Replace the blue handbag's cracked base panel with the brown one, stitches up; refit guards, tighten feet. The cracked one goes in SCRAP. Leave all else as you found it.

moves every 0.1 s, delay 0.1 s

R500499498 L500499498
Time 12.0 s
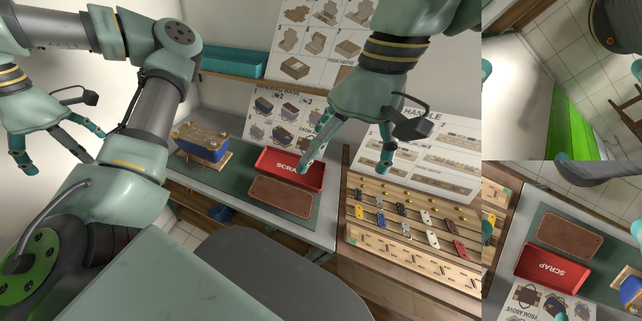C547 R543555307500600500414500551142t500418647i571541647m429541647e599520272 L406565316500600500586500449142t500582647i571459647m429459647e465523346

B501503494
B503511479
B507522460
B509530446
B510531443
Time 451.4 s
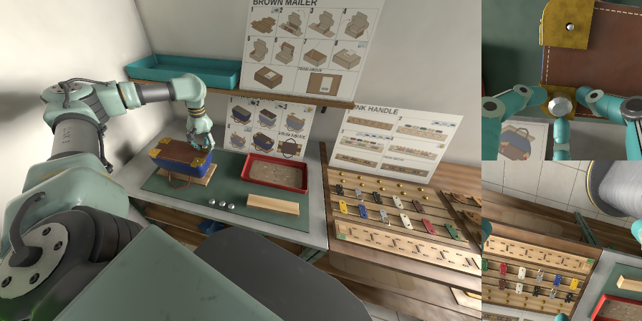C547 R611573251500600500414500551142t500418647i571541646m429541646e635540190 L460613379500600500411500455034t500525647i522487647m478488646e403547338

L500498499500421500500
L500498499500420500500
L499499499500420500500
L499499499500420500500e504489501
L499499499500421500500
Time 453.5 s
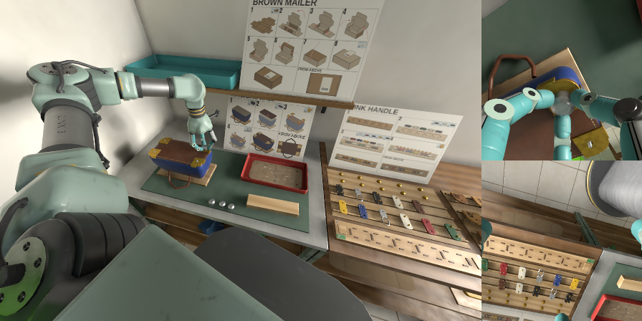C547 R611573251500600500414500551142t500418647i571541646m429541646e635540190 L460613379500600500595500468019t500519647i515491646m485492646e404537338

L499499498500577500500i489508494
L499499498500579500500t500488495i488509493m512506493
L499499498500580500500t500487494i486510492m514508492
L499498498500580500500t500486494i484511491m515509492
L498498498500580500500
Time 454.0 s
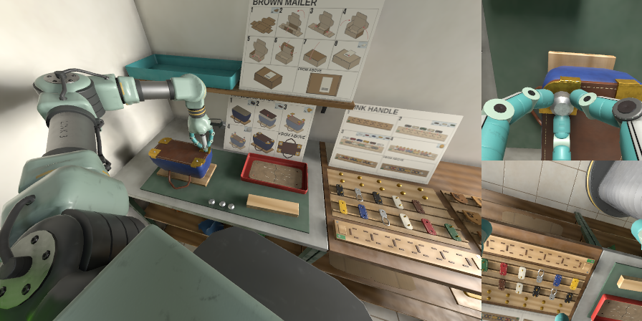C547 R611573251500600500414500551142t500418647i571541646m429541646e635540190 L460613379500600500520500402019t500518647i515491647m485491646e403542338

L498499499500579500500t500487494m515509491
L498499499500579500500i484511490
L498499499500579500500e502507502
L498498499500580500500
L498498499500580500500
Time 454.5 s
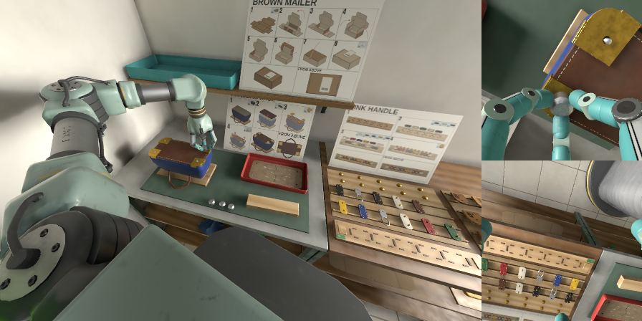C547 R611573251500600500414500551142t500418647i571541646m429541646e634540190 L460613379500600500424500435019t500517646i515491647m485491646e403546338

L498499499500580500500
L498499499500579500500
L498499499501579500500
L498498499500580500500
L498498499500580500500e501506501
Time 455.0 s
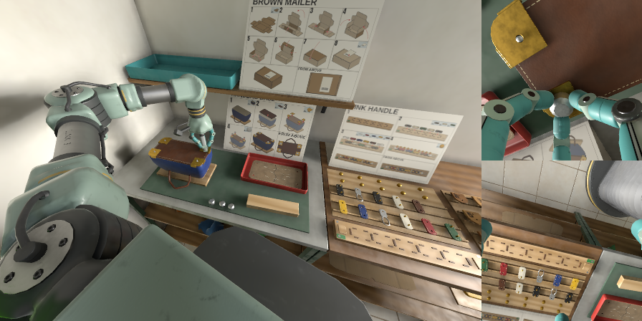C547 R611573251500600500414500551142t500418647i571541646m429541646e634540190 L460613379500600500407500536019t500517646i514490646m484491646e402549338

L499498499500580500500i486512491m517509491
L499499499500579500500
L499499499500579499500
L499499499500580500500
L499498499500580500500
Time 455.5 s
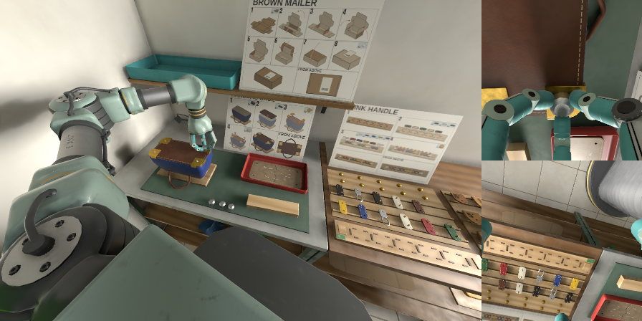C547 R611573251500600500414500551142t500418647i571541646m429541646e635540190 L460613379500600500498500600019t500517646i514491646m484491646e402553338

L499498499500580500500
L499498499500579500500
L499499499500579500500e503506502
L499499499500579500500
L499498499500567500500t500493497i493506496m509504496
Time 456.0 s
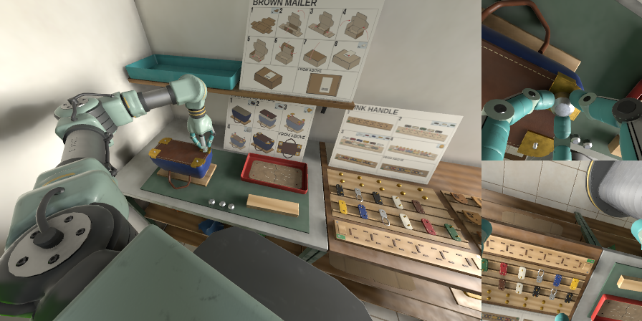C547 R611573251500600500414500551142t500418647i571541646m429541646e635540190 L460613379500600500587500549019t500518647i514491646m485492646e402556338

L499497499500544500500t500499500i499500500m500500501
L499497499500509500500t500501500i501499500m498499500
L499498499500473500500t500502500i502498500m498498500
L499499499500445500500t500503499i503498499m497498499
L499499499500430500500t500505499i505497500m496497500
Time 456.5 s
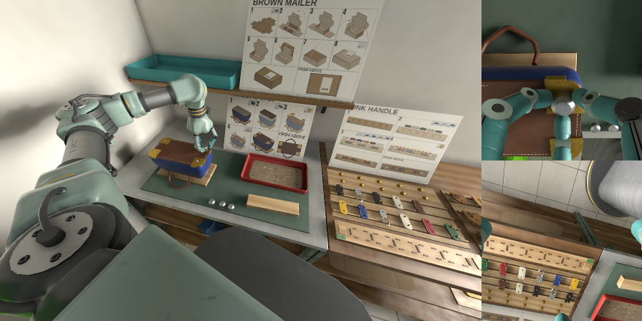C547 R611573251500600500414500551142t500418647i571541646m429541646e635540190 L460613379500600500595501530024t500521647i516490646m482490646e402557338

L500499499501424500500
L500499499501422500500
L500499499501422500500i502500500
Re500500503 L500498499500422500500e502490501
L500498499500422500500
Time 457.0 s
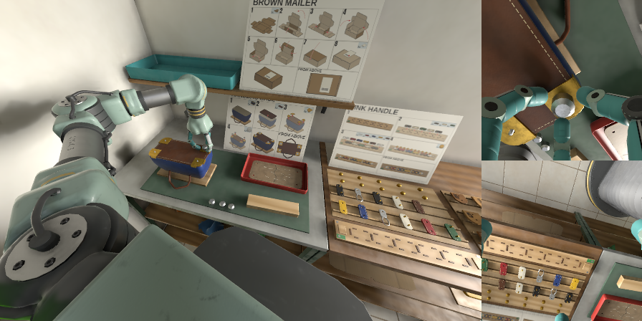C547 R611573251500600500414500551142t500418647i571541646m429541646e635540190 L460613379500600500524500597034t500526646i521487647m479488647e402555338

L500498499500422500500
L500499499500422500500
L500499499500422500500
L499499499500422500500
L500498499500422500500
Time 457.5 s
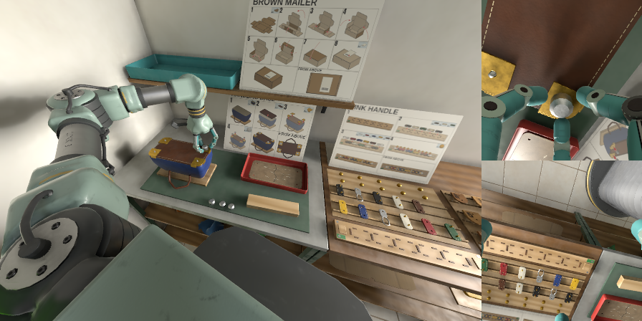C547 R611573251500600500414500551142t500418647i571541646m429541646e635540190 L460613379500600500427500569034t500526646i522488646m479488647e402551338

L499498499500422500500e501490500
L500499499500422500500
L500499499500422500500
L500499498500422500500
L499499499500421500500
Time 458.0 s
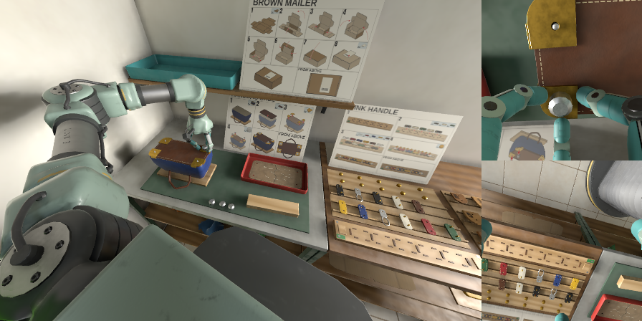C547 R611573251500600500414500551142t500418647i571541646m429541646e635540190 L460613379500600500404500471034t500526646i522488646m479488647e402548338

L499498499500421500500
L499498499500422500500e505489502
L500498499500422500500
L500499499500422500500
L500499499500422500500
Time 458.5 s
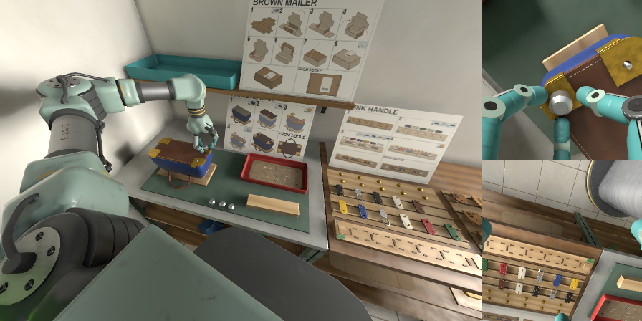C547 R611573251500600500414500551142t500418647i571541646m429541646e635540190 L460613379500600500479500402034t500526646i522488646m479488647e403544338

L499499499500422500500
L499499499500422500500
L499498499500422500500t500496500i496502500m504502500
L500499498500422500500e506486501
L500498499500434500500t500496500i496502500m504502500
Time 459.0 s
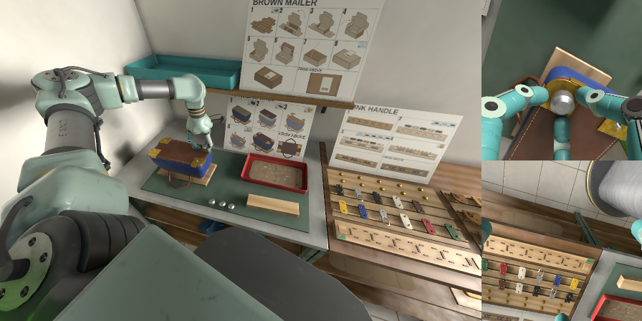C547 R611573251500600500414500551142t500418647i571541646m429541646e635540190 L460613379500600500575500434030t500524646i520488647m480489647e404541338

L500499498500457500500t500496500i496502500m505503500
Lt500496500i496502500
Lt500501500i496503500m505503500
Lt500498499i497502498m503502498
Lt500493497i491505495m509506495
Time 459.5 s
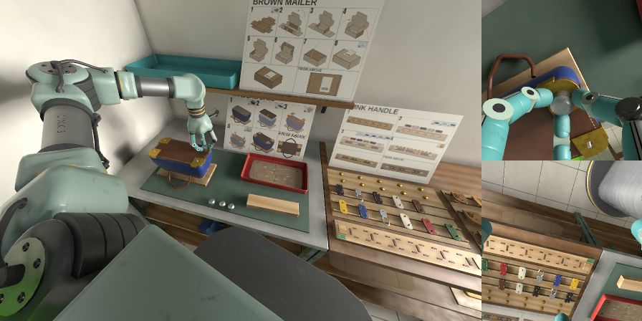C547 R611573251500600500414500551142t500418647i571541646m429541646e635540190 L460613379500600500597500476022t500521647i517491647m485491647e404537338

L500499499500504500500t500487494i485508491m514509491
L500498499500524500500t500487494i484509491m515509491
L500498499500547500500
L500498499500566500500
L500498499500575500500i486511492
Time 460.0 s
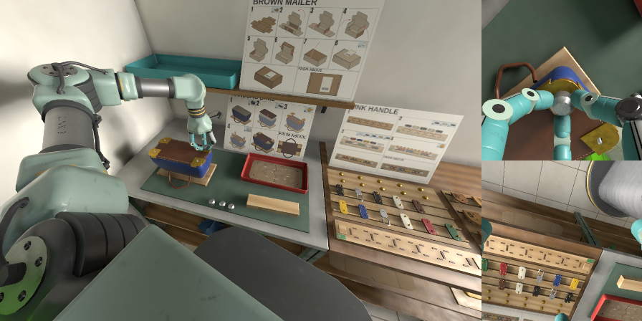C547 R611573251500600500414500551142t500418647i571541646m429541646e635540190 L460613379500600500587500450019t500519646i515490646m486492646e404538338

L500498499500578500500
L499498498500579500500
L499498498500580500500
L499498498500580500500
L499498498500580500500e500507501
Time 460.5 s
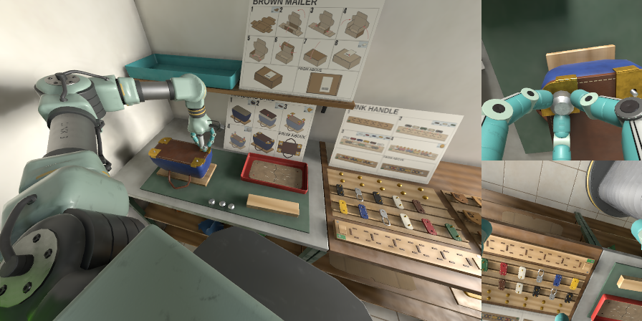C547 R611573251500600500414500551142t500418647i571541646m429541646e635540190 L460613379500600500500500400019t500519646i515490646m486492646e403543338

L499498498500577500500
L499498498500566500500
L499498499500553500500
L499498499500543500500
L498498499500538500500i487512491m516507491
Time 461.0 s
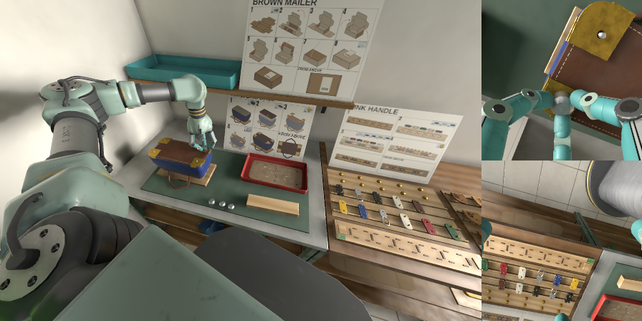C547 R611573251500600500414500551142t500418647i571541646m429541646e634540190 L460613379500600500420500440019t500518646i514490646m485493646e403546338

L498498499500536500500
L498498499500534500500
L498498499500528500500
L498498499500521500500t500489495i488514491m517506491
L499499499500493500500
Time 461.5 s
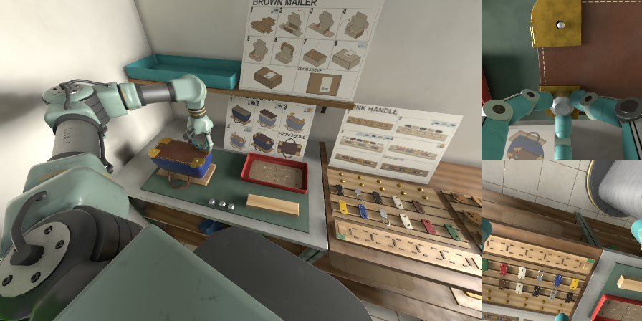C547 R611573251500600500414500551142t500418647i571541646m429541646e634540190 L460613379500600500401500484019t500518646i514490646m485493646e402548338

hold
hold
hold
hold
L499498499t500494498i492507496m509504496
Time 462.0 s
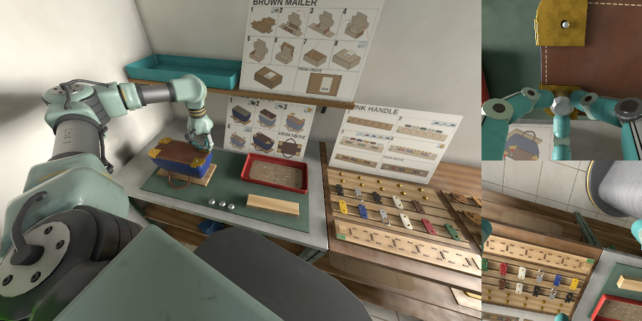C547 R611573251500600500414500551142t500418647i571541646m429541646e635540190 L460614379500600500404500473019t500518646i515491646m486492646e402548338

L499497498t500499500i499501500m501501500
L499496498t500501500i501499500m499499500
L499493498i500500499m500500499
L500484496t500501499i501500499m500500499
L502474489500501500500t500503500i502500500m499500500
L506473470500507500500t500505500i505497500m493496500
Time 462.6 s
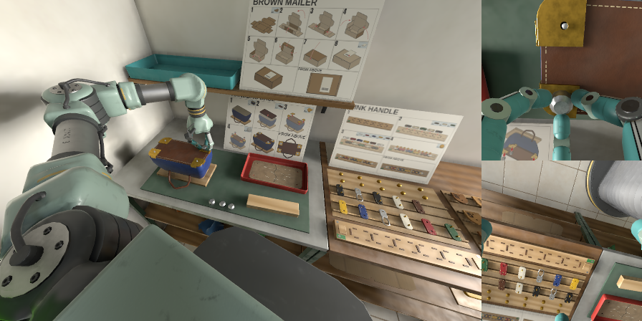C547 R611573251500600500414500551142t500418647i571541646m429541646e635540190 L460611378500600500404500472022t500520646i517490646m484491646e402546338

L510479448500514500500i505497500
L513488429500521500500t500503500i504498500m495497500
L514495418500524500500t500502501
L515499413500526500500
L515507414500527500500
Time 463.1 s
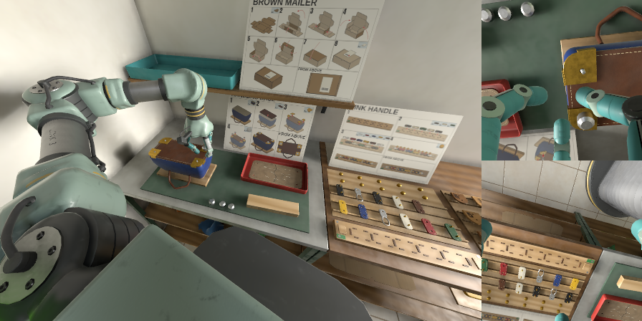C547 R611573251500600500414500551142t500418647i571541646m429541646e635540190 L464605360500600500400500490035t500525646i522487646m478487646e398545334

L513527429500527500500
L509549448499527500500
L505568470499526500500
L502575485499523500500e509533508
L500569494499516500500e510530507
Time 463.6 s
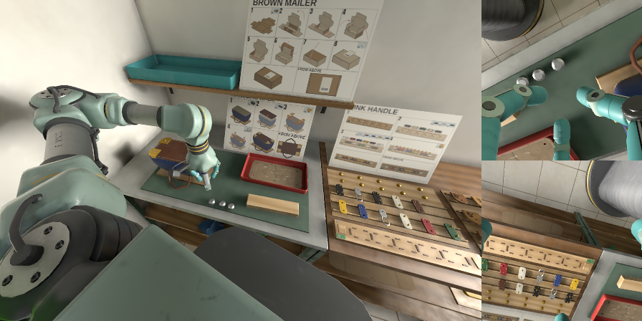C547 R611573251500600500414500551142t500418647i571541646m429541646e635540190 L468620334499600501404499530036t500526647i522487646m477487646e399553336

L499557498500509499500
L499536499
hold
hold
L499500499500500500500
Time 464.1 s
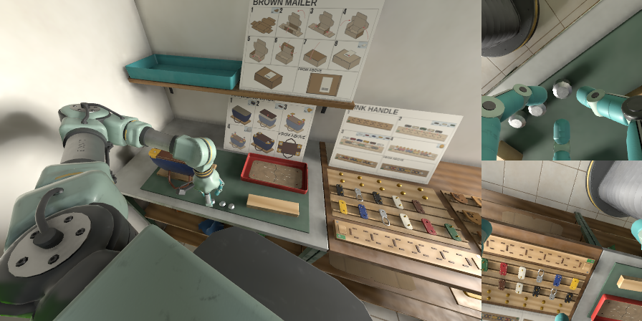C547 R611573251500600500414500551142t500418647i571541646m429541646e635540190 L468638333500600500408500540036t500526647i522487646m477487646e401559337

hold
hold
L500508500
L500517500t500496500i497502500m503502500
L500523500t500495500m504502500
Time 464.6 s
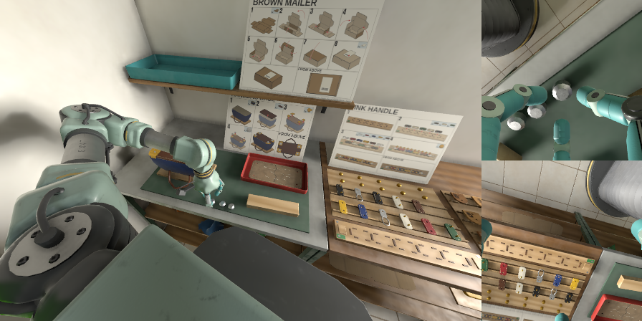C547 R611573251500600500414500551142t500418647i571541646m429541646e635540190 L468640333500600500408500540034t500525647i522487646m478487646e401560337

L500522500t500495500i496502500
L500515499t500495500i496502500m504502500
L499508499t500495500i496502500m504502500
Lt500495500i496502500m504502500
Lt500500499i499501500m502501500
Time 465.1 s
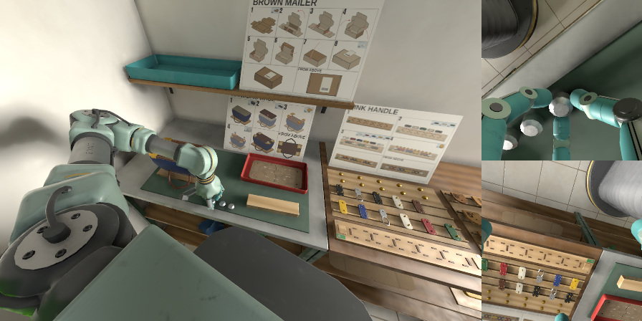C547 R611573251500600500414500551142t500418647i571541646m429541646e635540190 L468647333500600500408500540022t500518647i517490647m483490647e402563338

Lt500496498i495503498m505503498
Lt500492496i490506495m510506495
L500495499t500488495i487508493m513508493
L500487499t500489495
L500475499
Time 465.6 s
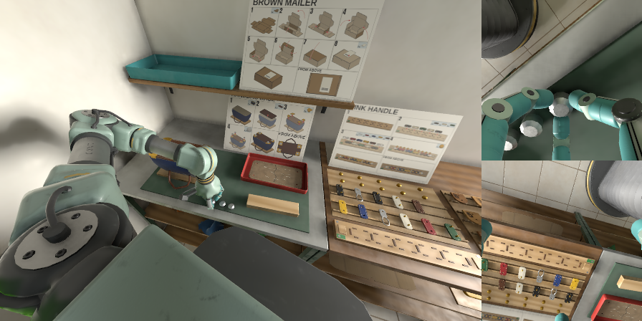C547 R611573251500600500414500551142t500418647i571541646m429541646e635540190 L468646333500600500408500540019t500517646i516491646m484491646e402563338

L500463499m512508493
L499454500500495500500
L499449499500487500500
L499451500500474500500
L500456499500461500500
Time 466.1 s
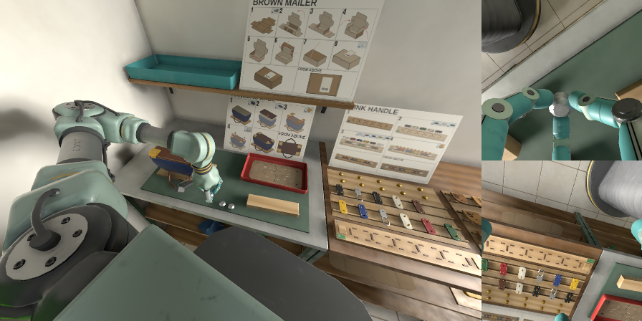C547 R611573251500600500414500551142t500418647i571541646m429541646e635540190 L468631333500600500406500533019t500517646i516491646m485491646e400557337

L500461499500451500500
L500464499500445501500
L499465500500443500500
L497466503500442500500
L495468507500442500500e496480495
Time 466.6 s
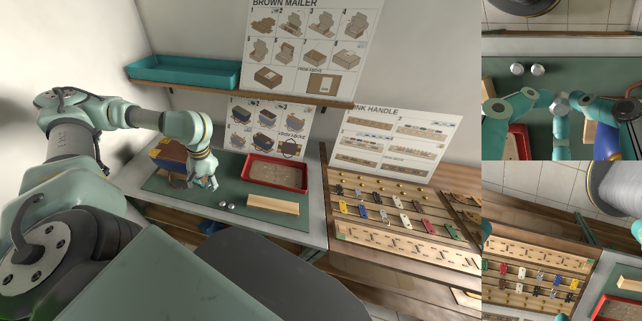C547 R611573251500600500414500551142t500418647i571541646m429541646e635540190 L468616333500600500405500468019t500517646i516491646m485491646e399549336

L492470511500442500500e494481493
L489475516500442500500
L486480521500443500500
L484487524500443500500
L482492527500443500500
